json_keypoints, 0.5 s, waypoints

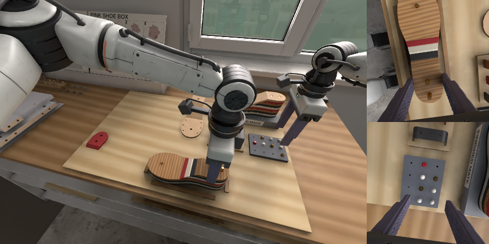R 562 -257 80, 0 0 -100, 100 -7 0, 73. L 381 -25 84, 0 0 -100, 100 -6 0, 58. Base. Camera 150 15 480, 70 13 -70, 19 -98 0
{"right": {"points": [562.4, -256.8, 200.3, 515.8, -254.0, 80.5, 608.2, -260.0, 80.1]}, "left": {"points": [381.2, -25.1, 203.5, 419.9, -27.4, 83.4, 341.8, -22.7, 83.6]}, "base": [0.0, 0.0, 0.000]}

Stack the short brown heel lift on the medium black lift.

{"right": {"points": [561.6, -257.7, 200.8, 515.5, -254.0, 80.7, 607.9, -260.9, 80.8]}, "left": {"points": [380.7, -25.7, 203.4, 427.5, -27.7, 83.5, 334.4, -22.5, 83.3]}, "base": [-0.3, 0.0, 0.000]}
